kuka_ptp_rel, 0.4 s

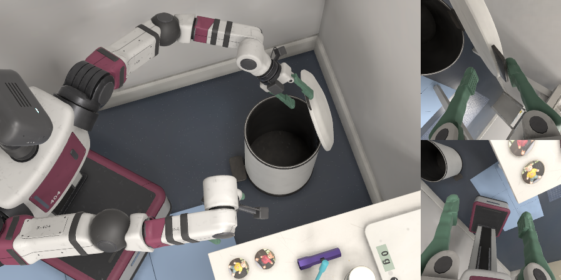R joints 109 -5 12 -155 110 -148, 490 95 838, 2 1 -100, 0 -100 -1, 100. L joints 2 65 69 -100 40 96, 476 533 590, 71 7 -70, 59 50 64, 49. Torso joints 439. Camera 689 -176 2313, -20 26 -94, 87 48 -5

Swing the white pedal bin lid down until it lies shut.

R: PTP_REL {A1 -0.15, A2 -0.01, A3 0.31, A4 -0.03, A5 0.15, A6 0.11}
L: PTP_REL {A1 -17.28, A2 -6.03, A3 9.80, A4 20.90, A5 -12.52, A6 -21.69}
L: GRIP(48.4)
